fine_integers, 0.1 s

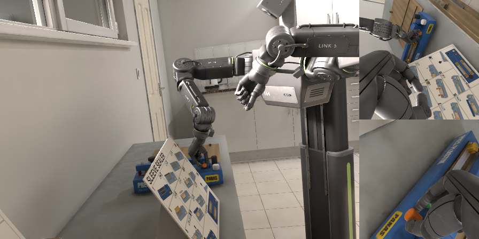R 416 -129 103, -41 0 -91, 83 -40 -38, 5, tips 12 27 104, 13 51 106, 5 38 52, -9 36 47, -18 35 43. L 471 270 367, 57 -2 -82, 34 92 21, 0, tips 15 -31 91, 16 -48 92, 6 -37 62, -8 -34 56, -18 -33 50. Base. Camera 1009 1031 535, -40 -90 -18, -90 42 -13
41563,-12900,10328,-23947,-15676,5173,519,1205,2671,10446,1287,5131,10575,512,3769,5229,-878,3573,4703,-1834,3511,4280,47106,26979,36728,5227,24844,1310,0,1479,-3104,9065,1597,-4758,9201,555,-3677,6245,-850,-3399,5552,-1834,-3319,5016,0,0,0

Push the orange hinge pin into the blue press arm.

41350,-13333,10381,-23944,-15680,5175,0,1341,3976,10062,1486,3827,10069,506,3725,5298,-850,3556,4687,-1789,3463,4325,47099,26974,36733,5232,24839,1331,0,1477,-3108,9072,1596,-4771,9209,555,-3678,6254,-852,-3403,5560,-1817,-3318,5023,-4,13,-3
